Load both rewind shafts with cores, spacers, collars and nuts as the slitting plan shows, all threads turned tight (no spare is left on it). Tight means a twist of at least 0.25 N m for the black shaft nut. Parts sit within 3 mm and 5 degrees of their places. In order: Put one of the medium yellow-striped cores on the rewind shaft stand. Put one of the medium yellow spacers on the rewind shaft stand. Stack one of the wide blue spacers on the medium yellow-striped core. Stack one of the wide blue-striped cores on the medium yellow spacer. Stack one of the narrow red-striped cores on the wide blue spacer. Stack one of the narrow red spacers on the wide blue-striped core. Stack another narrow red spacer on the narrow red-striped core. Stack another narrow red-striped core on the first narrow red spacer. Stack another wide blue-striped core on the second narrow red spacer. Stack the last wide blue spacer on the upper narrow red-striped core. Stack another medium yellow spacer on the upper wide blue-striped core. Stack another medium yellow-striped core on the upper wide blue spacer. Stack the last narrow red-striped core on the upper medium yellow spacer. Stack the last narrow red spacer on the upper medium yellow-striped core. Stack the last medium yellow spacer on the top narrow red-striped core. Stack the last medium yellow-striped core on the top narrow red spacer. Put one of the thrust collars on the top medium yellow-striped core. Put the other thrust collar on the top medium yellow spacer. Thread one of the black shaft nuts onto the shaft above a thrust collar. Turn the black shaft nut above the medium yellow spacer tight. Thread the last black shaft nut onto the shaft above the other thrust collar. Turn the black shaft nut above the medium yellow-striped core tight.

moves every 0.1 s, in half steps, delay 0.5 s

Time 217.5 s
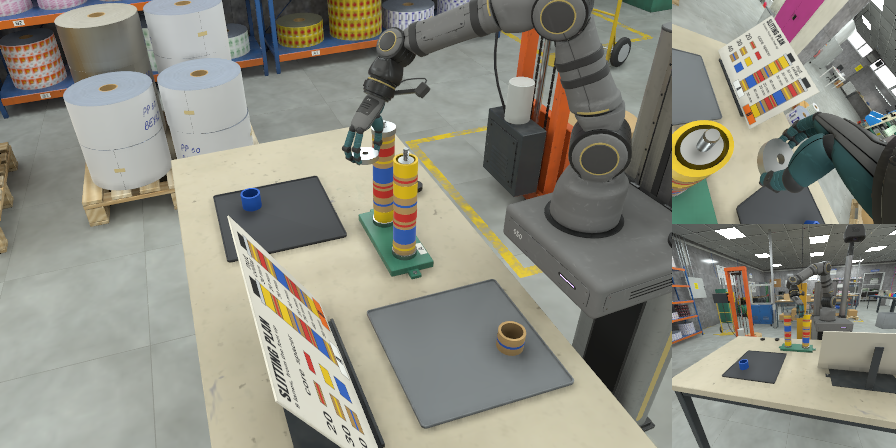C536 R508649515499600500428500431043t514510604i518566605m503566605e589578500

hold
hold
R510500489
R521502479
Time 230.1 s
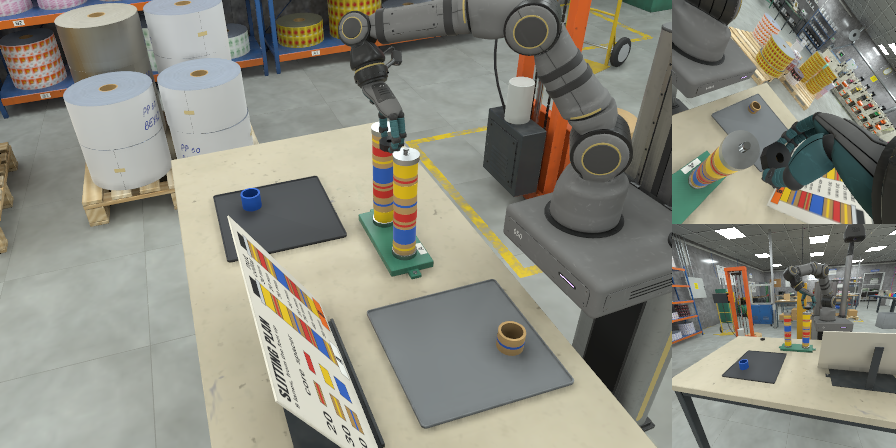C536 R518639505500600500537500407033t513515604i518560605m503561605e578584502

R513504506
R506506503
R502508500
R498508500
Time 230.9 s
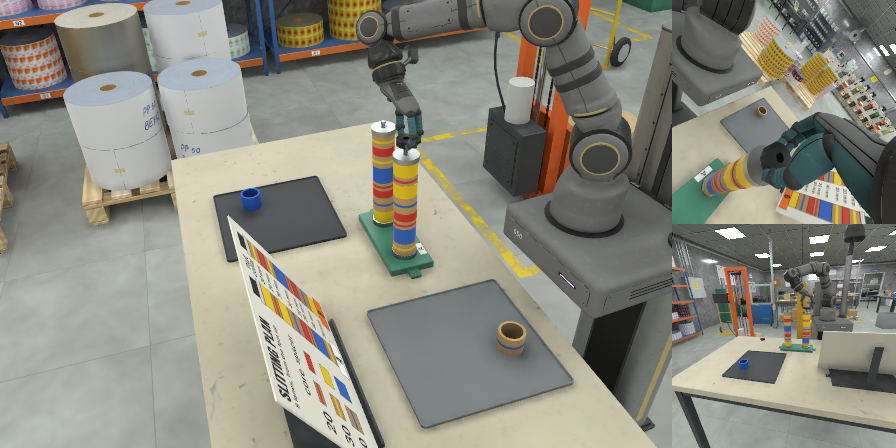C536 R527640509500600500537500407033t513515604i518560605m503561605e584581501

hold
R498500500500524500500
R498500500500554500500
R498500500500592500500
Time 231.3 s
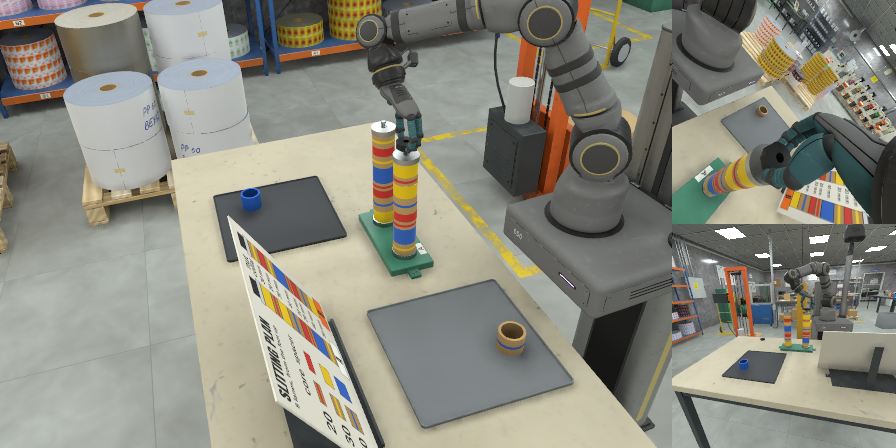C536 R526642509500600500537500407033t513515604i518560605m503561605e584581502

R498500500500620500500
R496500499500638500500t504523494
R496500501500646500500
R498500502500648500500
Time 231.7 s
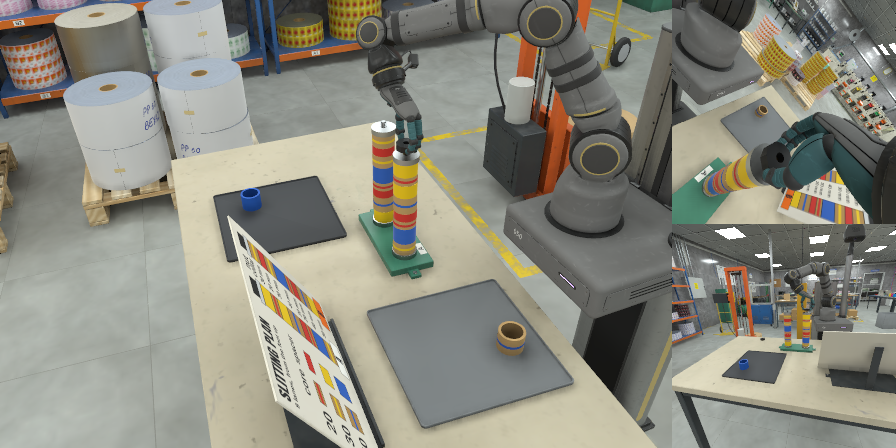C536 R526642509500600500535500406033t513515604i518560605m503561605e584581502

R498500502500648500500
R499500504500644500500
R499500504500640500500
R499500504502632500500
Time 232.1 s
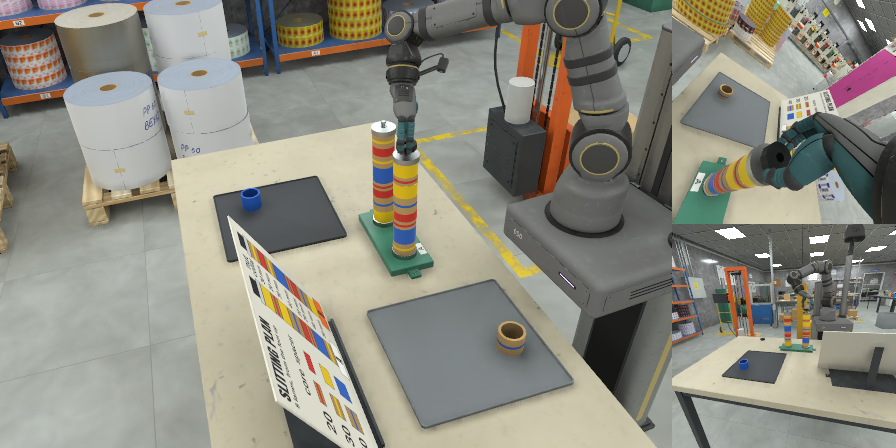C536 R526643509500600500473500404033t513515604i518560605m503561605e596575498

R500500502502628500500
R500500502502626500500t501522494e500514409
R500500502502628500500
R501502504502634498500
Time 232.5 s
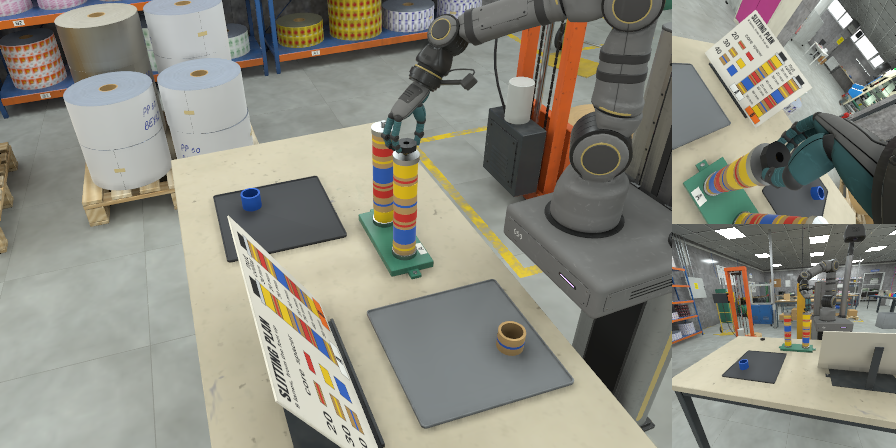C536 R526643509501600500408501460033t514515604i518561605m503561605e615573490

R501500504502640498500e427520424
R501500504502646498500
R502500502502648498500e386532444
R502500502502648498500
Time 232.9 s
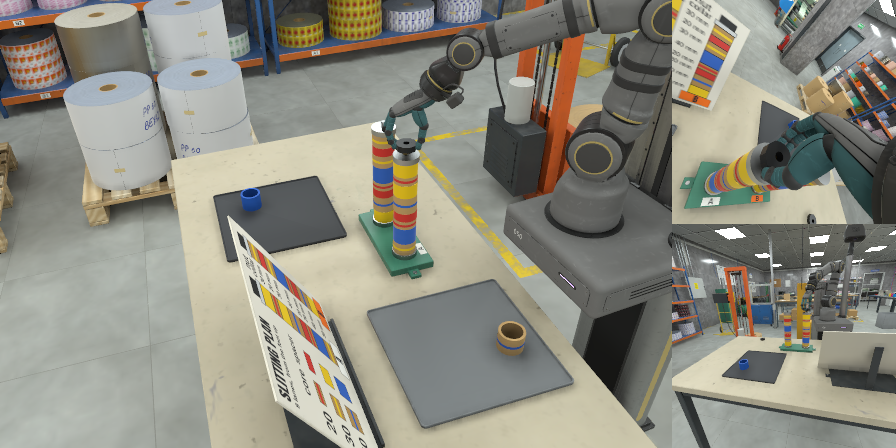C536 R526642509500600499407501536033t515515604i518561605m503561605e623574479

R502500502502648498500t500523494
R502500502500646498500
R502502500498640500500
R502502500498622500500t500516497i499490497m500495498
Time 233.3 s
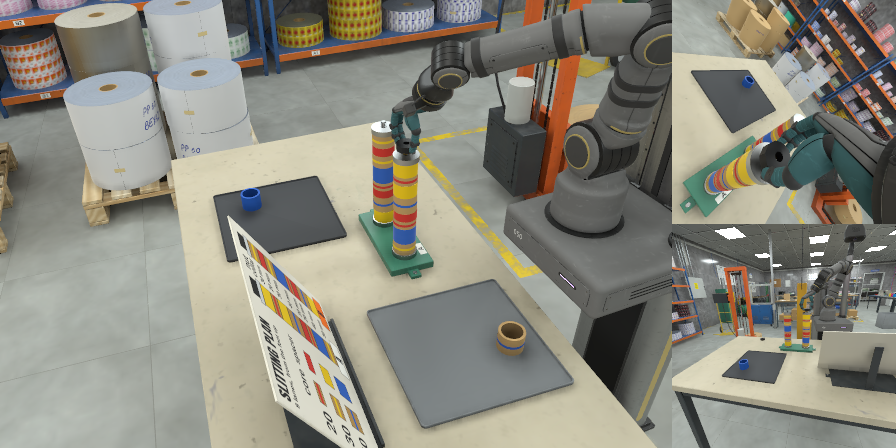C536 R526642510500600499462501592033t515515604i518561605m504561605e612578465

R502500500498584500500t501504500i500498500m500499500
R500500500498548500500t501500500i500501500m500501500
R500500500t501499500i500502500m500502500
Rt501499500i500503500m500503500
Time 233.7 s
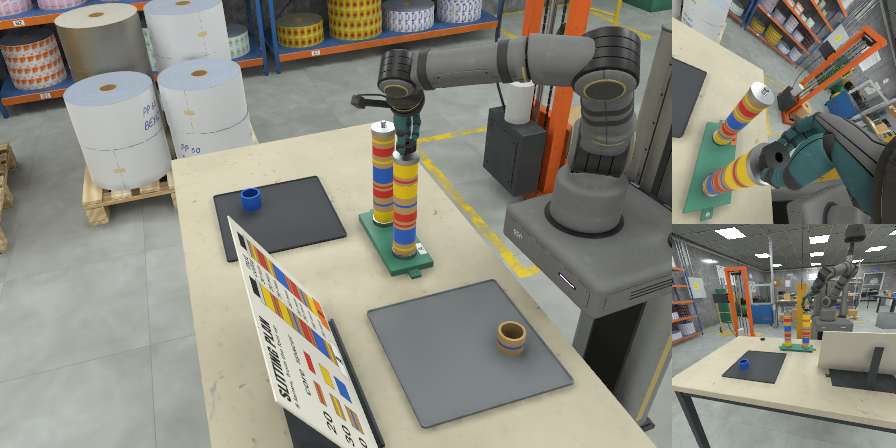C536 R526642510500600501547500588033t514514604i518560605m503560605e589587456

Rt501498500i500503500m500503500
Rt500495500i500507500m500507500
Rt500494500i500507500m500507500
Rt499497500
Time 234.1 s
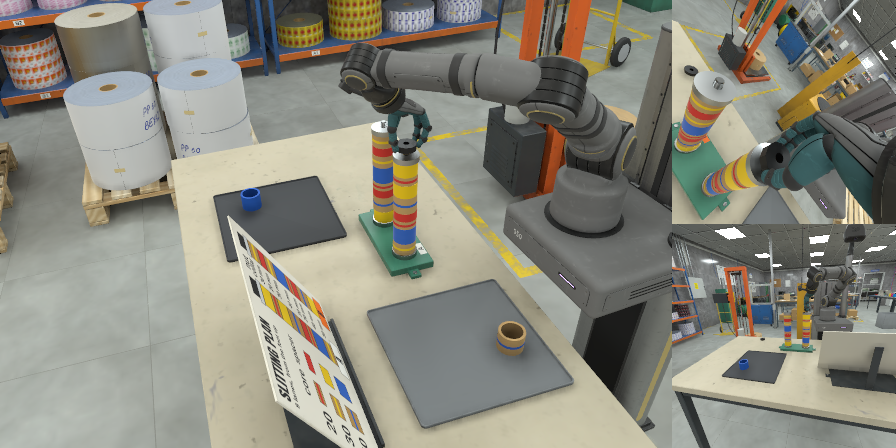C536 R527643510500600500588500548035t514512605i518560605m503561605e574596459

Rt499500500
R498500502500488500500
R498500502500450500500i499501500e540476489
R498498502500408500500
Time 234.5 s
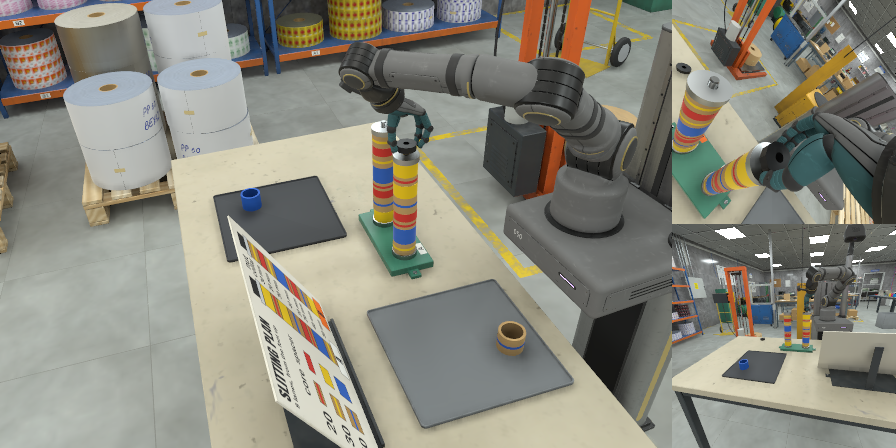C536 R527643510500600499589500545041t514510605i518564605m503564605e574596459

R498498502502374500500
R498498502502358500500e632426510
R496498501502352500500
R496500499500350500500
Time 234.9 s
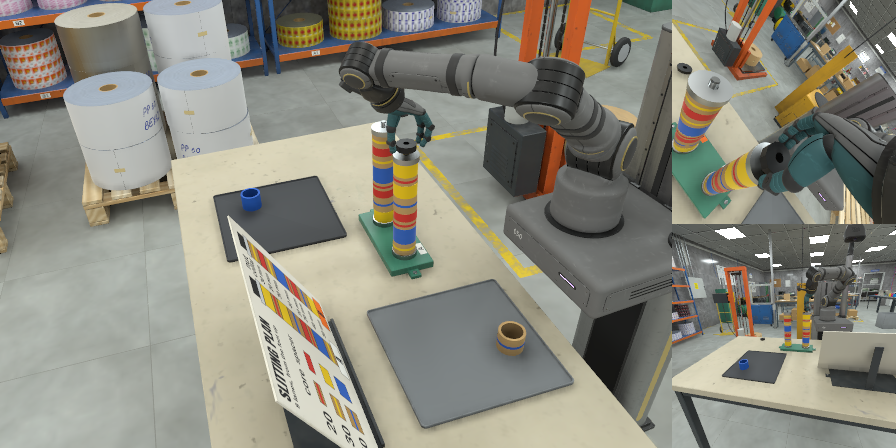C536 R526643510500600499588500547049t513507605i518569605m503570605e574596459

R496504499500350500500e631452562
R498508498500352500500
R498506498500356500500
R498502498500362500500
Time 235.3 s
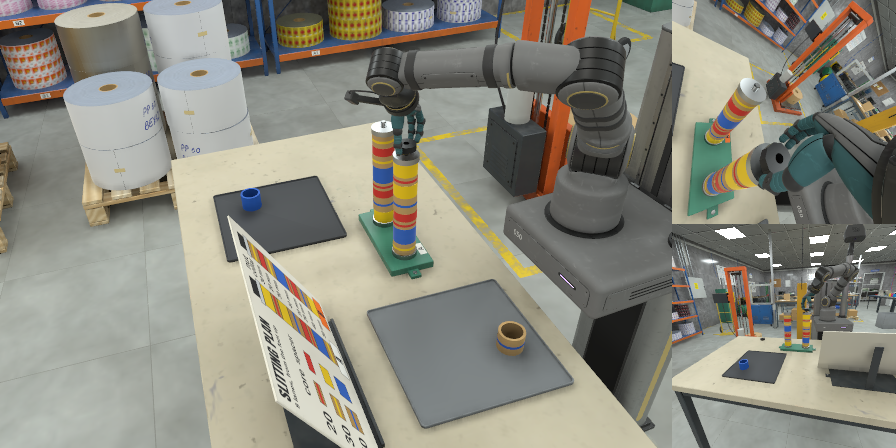C536 R526642510500600500543500590049t513508605i517570605m503570605e590587457

R498500500500370502500
R500500502500376502500
R500500502500378502500
R498500502500374502500
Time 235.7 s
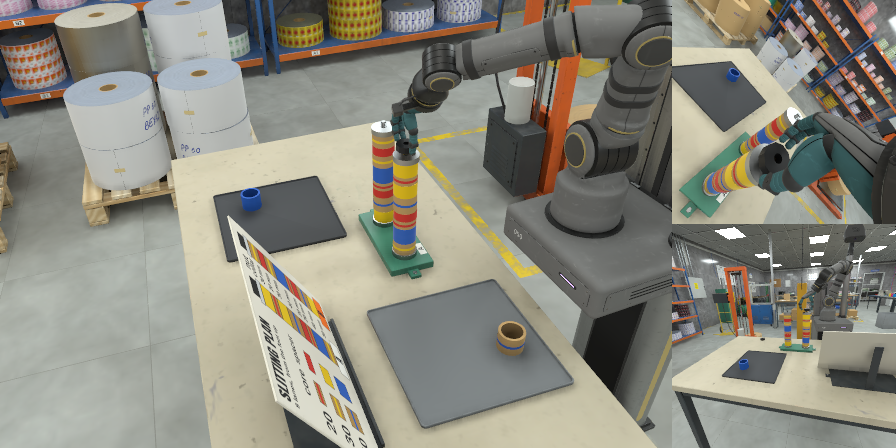C536 R526642510500600499457501590049t513508605i517570605m503570605e613577467

R498498500500370502500
R496496499500362502500
R498496500500356502500
R498496502498350502500
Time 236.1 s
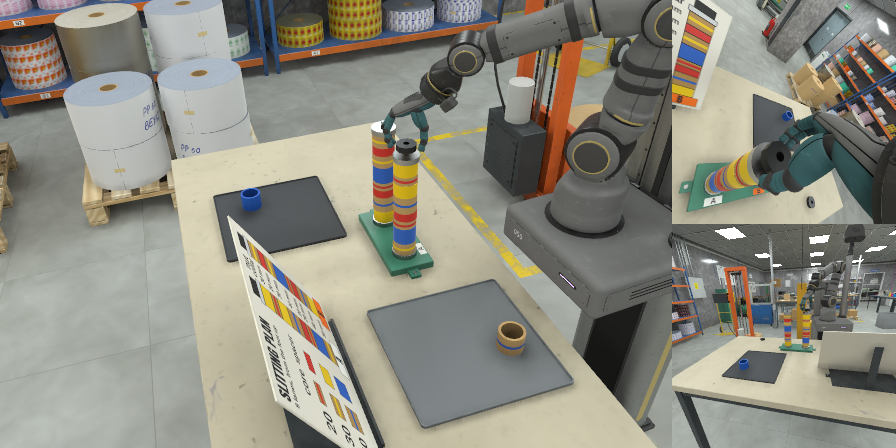C536 R526643509501600499405501532049t513508605i517570605m503570605e623574480

R500496502498352502500t500504500i500496500m500496500
R500496502496358499500t500505500i500495500m500495500e384530535
R502498500496376499500i500495500m500495500
R502498502498412500500t500504500i500495500m500495500
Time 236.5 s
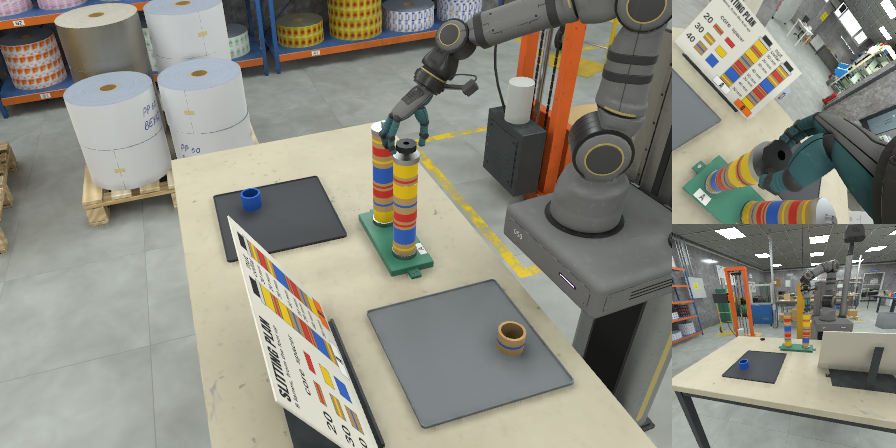C536 R526643509501600501409501458049t513508605i517570605m503570605e616573491

R500498502498452500500t500504500i500495500m500495500
R500498500500486498500t499504500i501500500m500495500
R500500502500516498500t499504500m500497500
R500500500500558500500t500505499i500496499m500498499
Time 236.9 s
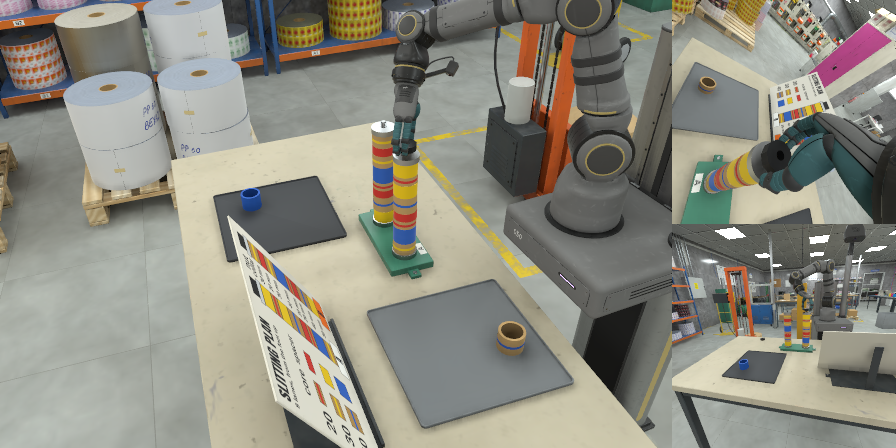C536 R526643509500600501464501407046t513509605i517569605m503568605e595576497

R500500500500596500500t501512497i499490498m500495498
R498498500500626500500t502512497i499489498
R498498500500640500500t502514497i499489498m500493498
R498498500500646500500t502516497i500488498
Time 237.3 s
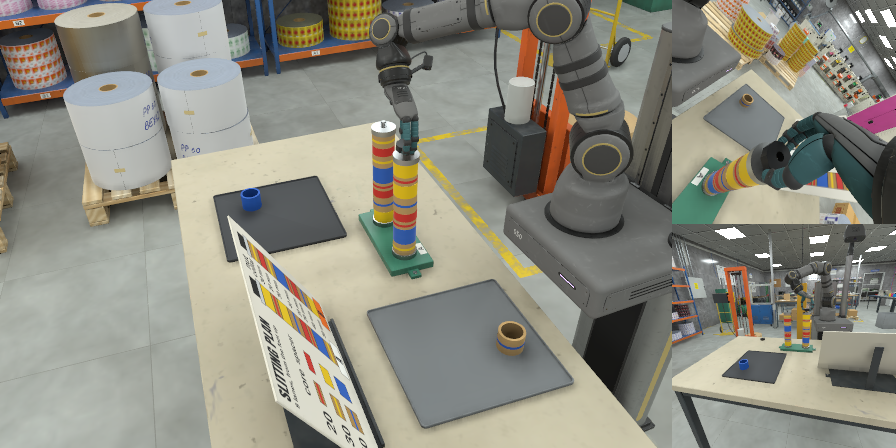C536 R526643509500600500512500401037t513514605i518564605m503562606e587579500

R498498502500646500500t502519496i499487498m501493498
R498498502500640500500t502521495i499485497m501492498
R498498502500634502500
R498498502500626502500
